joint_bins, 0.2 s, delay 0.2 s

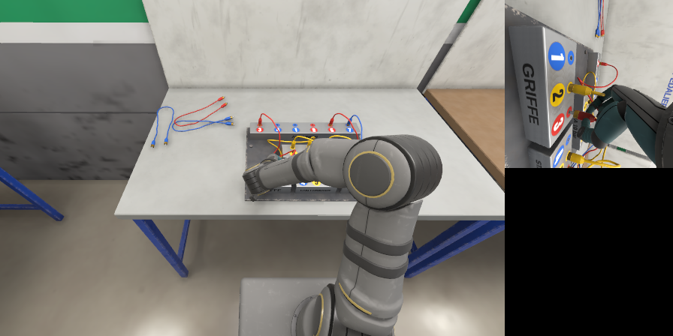R joints 16 27 45 125 -108 60 76, 498 49 74, 23 -70 -68, 97 25 6, 3, tips 13 27 90, 15 47 92, 5 37 53. Torso joints 524. Base. Head 0 50. Camera 17 159 652, 64 0 -77, 0 -100 0

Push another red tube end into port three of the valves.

128 129 128 128 127 128 129 0 128 128 128 128 128 128 128 128 128 128 128 128 128 128 128
